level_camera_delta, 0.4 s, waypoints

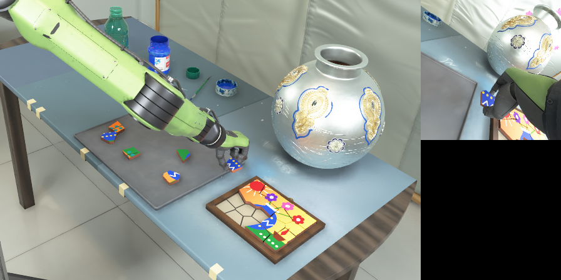R 131 871 1124, 16 99 6, 82 -17 55, 17, tips 15 25 124, 15 69 125, 6 45 63, -10 43 56. Base. Camera 932, 5 58 81, 100 -8 0

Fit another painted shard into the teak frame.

R550504454500464500484t501513497i502488497m500500500r500500500
